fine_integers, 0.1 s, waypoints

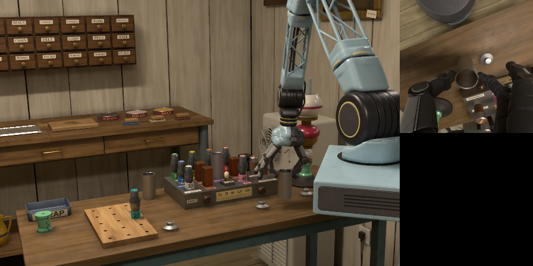R 351 -429 132, 5 1 -100, 94 34 5, 42, tips 0 -34 175, 30 95 176, 0 32 177, -30 102 174. Base. Camera 44 1346 669, 33 -92 -21, -94 -33 -3
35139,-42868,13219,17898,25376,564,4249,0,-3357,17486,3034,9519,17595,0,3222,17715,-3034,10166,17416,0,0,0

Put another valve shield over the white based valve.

42784,-41579,17369,17585,25588,673,2796,0,1064,15427,3034,9474,17614,0,-2988,13916,-3034,10834,16972,11,-2,7
